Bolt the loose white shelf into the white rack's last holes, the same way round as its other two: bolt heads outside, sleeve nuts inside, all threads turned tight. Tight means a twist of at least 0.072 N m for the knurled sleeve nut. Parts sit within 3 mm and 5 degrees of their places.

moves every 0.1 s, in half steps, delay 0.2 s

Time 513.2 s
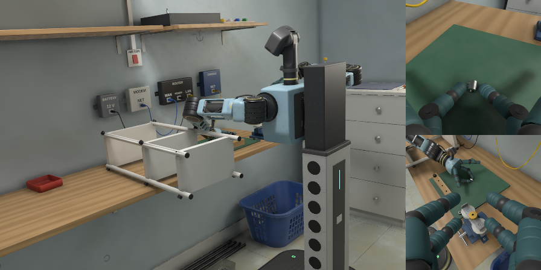C513 R594567788413546481483509598029t518478631i519523631m481522631r481477631e685548736 L513623766532539586594500465112t519592615i519408615m481481633r481517629e486562653

Lm500502501r500498501
Lm500505501
Lm500507500
Lm500509499
Lm500508498
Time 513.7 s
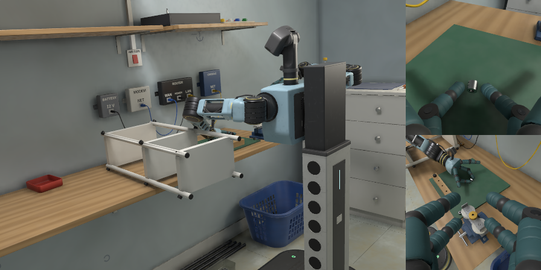C513 R594567788413546481483509598029t518478631i519523631m481522631r481477631e685548736 L513623766532539586594501465112t519592615i519408615m481484634r481517630e486562653

Lm500504497
Lm500499497
Lm500493498
Lm500493501
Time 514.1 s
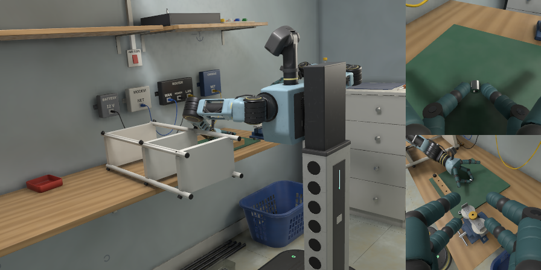C513 R594567788413546481483509598029t518478631i519523631m481522631r481477631e685548736 L513623766532540586594500465112t519592615i519408615m481488631r481517630e486562653

Lm500495501
Lr500501501
hold
L500496497
L499494496
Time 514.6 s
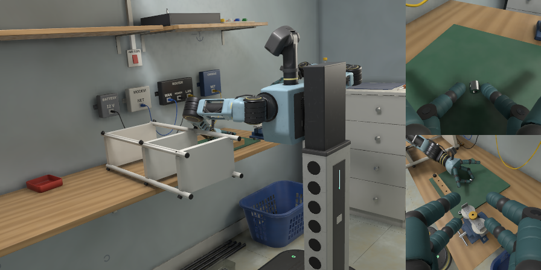C513 R594567788413546481483509598029t518478631i519523631m481522631r481477631e685548736 L513623766532540586594500465112t519592615i519408615m481482632r481518631e486562653

L499490493
L498480491
L497468490
L497452487501502502500
L502442483507506505500
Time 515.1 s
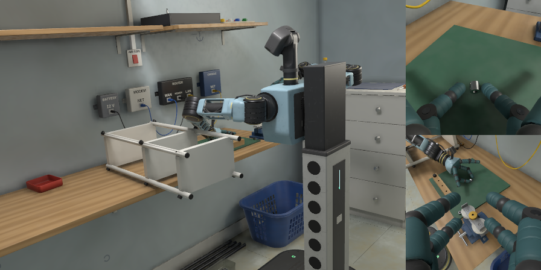C513 R594567788413546481483509598029t518478631i519523631m481522631r481477631e685548736 L513621766532540586594500465112t519592615i519408615m481482632r481518631e486560652

L518436478516518513500
L532436473528530521500
L546438468538540531500e492480481
L554444461545548536500e493484482
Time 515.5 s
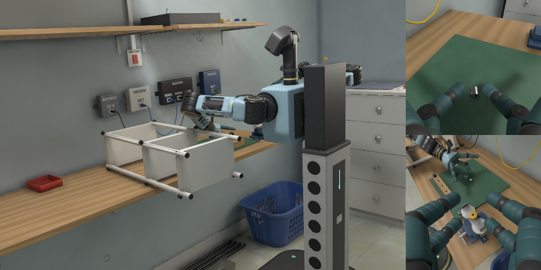C513 R594567788413546481483509598029t518478631i519523631m481522631r481477631e685548736 L514613763534537586592505461112t519592615i519408615m481482632r481518631e484555648

L555448457547552539500e494484484
L553452454547554539500
L549456452546556540500
L546462452545558539500
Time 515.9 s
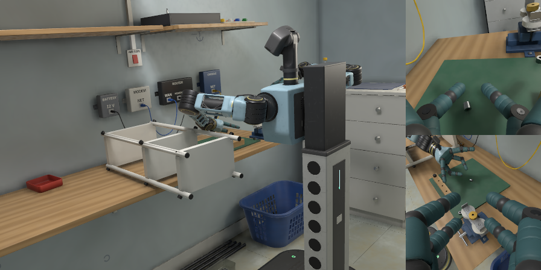C513 R594567788413546481483509598029t518478631i519523631m481522631r481477631e685548736 L522604758549525583577532445112t519592615i519408615m481482632r481518631e483553645

L543464455543558543500
L540470457540558542500
L538472461540558545500
L538476464536558548500
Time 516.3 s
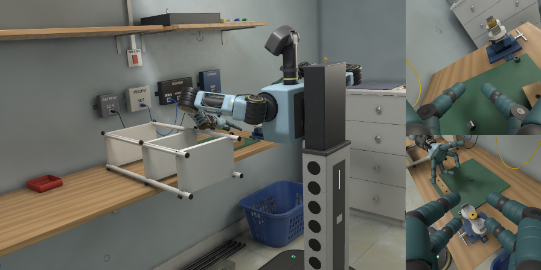C513 R594567788413546481483509598029t518478631i519523631m481522631r481477631e685548736 L529597751568520571549560437112t519592615i519408615m481482632r481518631e484549645

L537480470535556549500
L538484474535554552500
L540486480533554553500e527470530
L540488483533552556500
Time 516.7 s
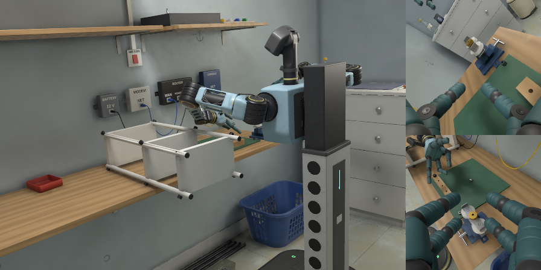C513 R594567788413546481483509598029t518478631i519523631m481522631r481477631e685548736 L536594745582527551508582443112t519592615i519408615m481482632r481518631e487544648

L540492485532552554500
L537494488534550555500
L534498491533552553500
L529502492536552553500
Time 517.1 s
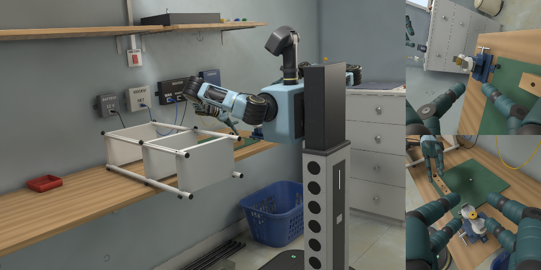C513 R594567788413546481483509598029t518478631i519523631m481522631r481477631e685548736 L542593742583544534469587462112t519592615i519408615m481482632r481518631e491539653

L526506494535552552500
L523512497536552550500
L521516501538552549500
L521524506539552551500
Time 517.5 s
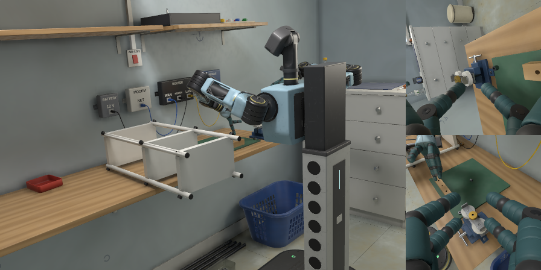C513 R594567788413546481483509598029t518478631i519523631m481522631r481477631e685548736 L546594741578559523442581487112t519592615i519408615m481482632r481518631e497534657

L523530515537550552500
L526536525537550555500
L532542539534548557500
L536544550533546559500
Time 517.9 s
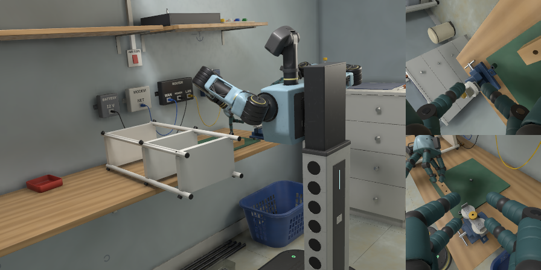C513 R594567788413546481483509598029t518478631i519523631m481522631r481477631e685548736 L549599743563576516423558525112t519592615i519408615m481482632r481518631e503532662

L539546561534542560500e582506559
L540548565534540560500e574520556
L538548562536538556500e559530547
L533548553534534547500e543536540
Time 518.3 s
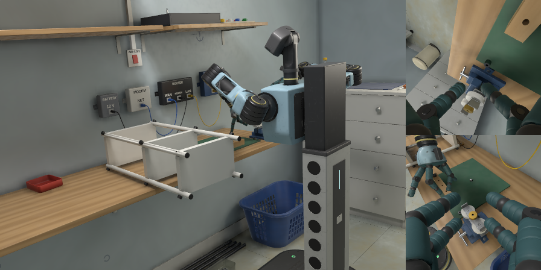C513 R594567788413546481483509598029t518478631i519523631m481522631r481477631e685548736 L554606752541589518419526552112t519592615i519408615m481482632r481518631e515532671

L524546535525522531500e523536528
L512542518515512516500e505536519
L505530506e498526510
L502516499e497516505
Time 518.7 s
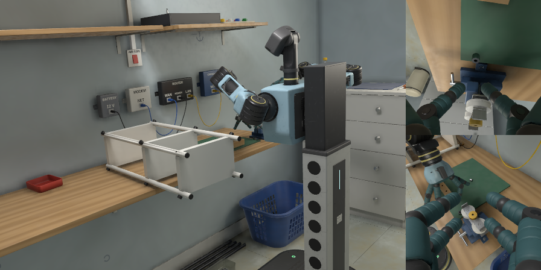C513 R594567788413546481483509598029t518478631i519523631m481522631r481477631e685548736 L558613759526593526425503566112t519592615i519408615m481482632r481518631e520537676

hold
hold
hold
hold
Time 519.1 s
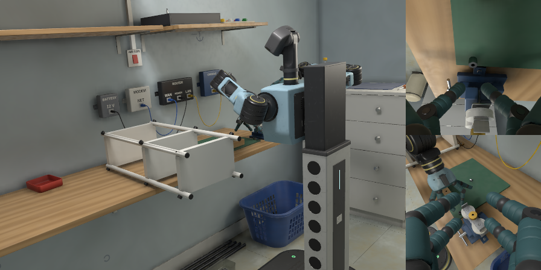C513 R594567788413546481483509598029t518478631i519523631m481522631r481477631e685548736 L559616760525593527426500567112t519592615i519408615m481482632r481518631e520539676

L500508497
L500518497e497518505
L500534497e494532508
L500544497501500502500e489542509
L500546497e491542508
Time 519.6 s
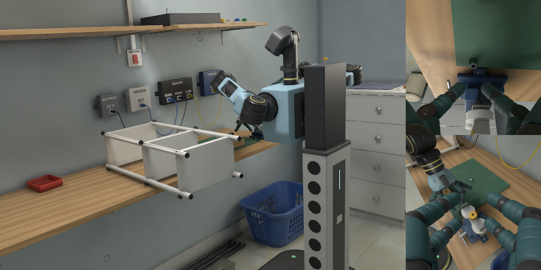C513 R594567788413546481483509598029t518478631i519523631m481522631r481477631e685548736 L559618760525593527425501567112t519592615i519408615m481482632r481518631e519541677

L500542497e492538506
L500534497e495534507
L500526497e495528504
hold
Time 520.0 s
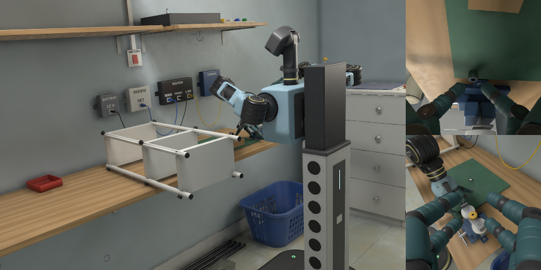C513 R594567788413546481483509598029t518478631i519523631m481522631r481477631e685548736 L559625760525593528426500567112t519592615i519408615m481482632r481518631e517546678

hold
hold
hold
Lm500507500r500493500
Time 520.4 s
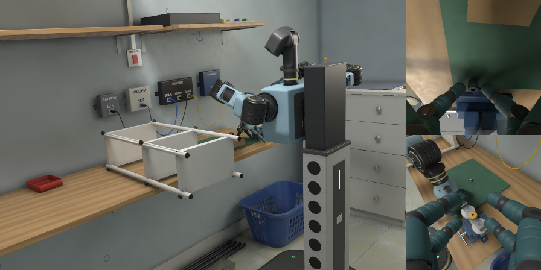C513 R594567788413546481483509598029t518478631i519523631m481522631r481477631e685548736 L559627760525593528426500567112t519592615i519408615m481482632r481518631e517548678

hold
Lm500508499
Lm500509498
Lm500511497r500495499
Lm500511497r500492498
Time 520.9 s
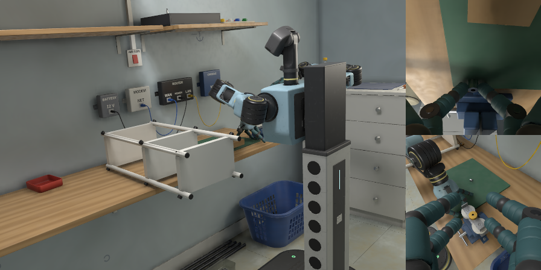C513 R594567788413546481483509598029t518478631i519523631m481522631r481477631e685548736 L559627760525593528426500567112t519592615i519408615m481487632r481514632e517548678

Lm500511496r500489496
Lm500510495r500487495
Lr500484493
Lm500508495r500483493
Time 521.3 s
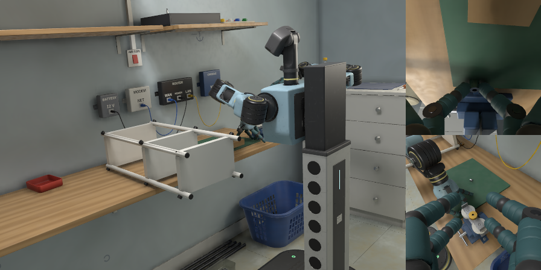C513 R594567788413546481483509598029t518478631i519523631m481522631r481477631e685548736 L559627760525593528426500567112t519592615i519408615m481489632r481514632e517548678

hold
hold
R489490483504490502500 L500494497
R475480469508478506500 L500486497
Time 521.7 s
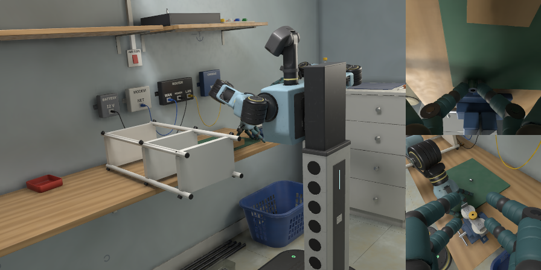C513 R594567788413546481483509598029t518478631i519523631m481522631r481477631e685548736 L559627760525593528426500567112t519592615i519408615m481486631r481511631e517548678

R455466449516462510500 L500474497
R442454429523448515500 L499464498
R434444417527440517500 L500452497
R432442411528438518500 L501440494
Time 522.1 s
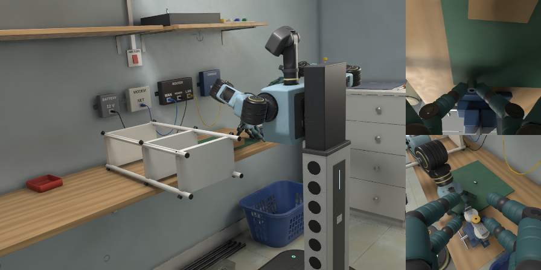C513 R590564784414544473472504596029t518478631i519523631m481522631r481477631e683551740 L559625760524593528425500567112t519592615i519408615m481486631r481510631e517547678

R441446419525444515500 L504424483501506494500
R454456432521456513500 L509408470500512487500
R470470454515472509500 L515394446498522476500
L520386424499530464500
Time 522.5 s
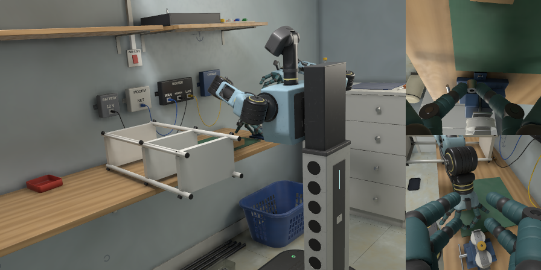C513 R580555771423543453444487582029t518478631i519523631m481522631r481477631e676557750 L559616759526593528426500567112t519592615i519408615m481486631r481510631e515542675

L520376414501534458500
L516368412508534452500
L509360420515530449500
L501356429521526447500
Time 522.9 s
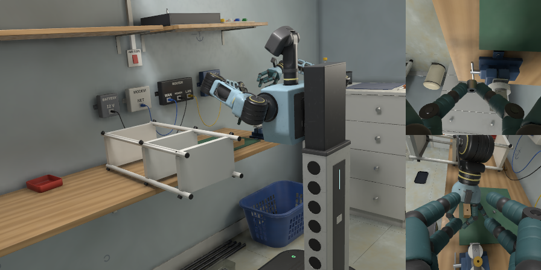C513 R577553767426543449437482575029t518478631i519523631m481522631r481477631e674558752 L562599748545587523438512577112t519592615i519408615m481486631r481510631e503539666

L493352438528522443500
L485350447534518441500
L474354456543510439500
L464360462549506439500
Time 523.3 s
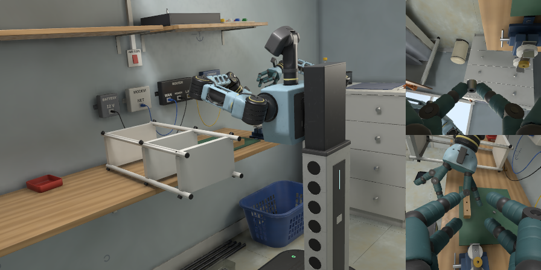C513 R577553767426543449437482575029t518478631i519523631m481522631r481477631e674558752 L563573737572565525454518587112t519592615i519408615m481486631r481510631e490543654

L452370467553500441500
L443380469555496444500
L442402473550492454500
L448426478542492463500
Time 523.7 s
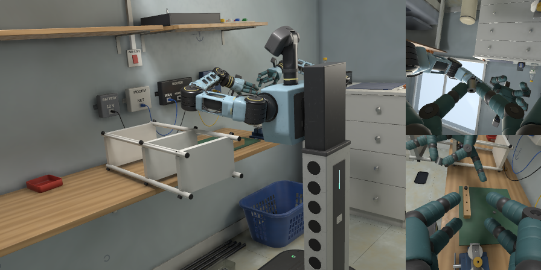C513 R577553767426543449437482576029t518478631i519523631m481522631r481477631e674558752 L558554733587537534460509591112t519592615i519408615m481486631r481510631e482553643

L465454485528494477500
L480476491
L493490495508498494500
L497496497
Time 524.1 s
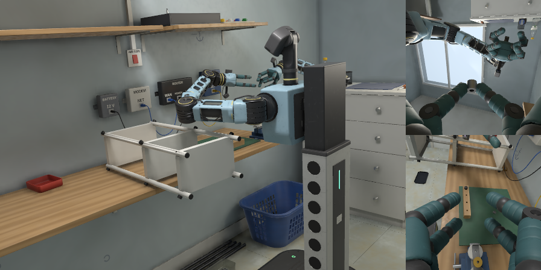C513 R577553767426543449437482576029t518478631i519523631m481522631r481477631e674558752 L551542730590511543457497590112t519592615i519408615m481486631r481510631e479561637

hold
hold
hold
B498505498
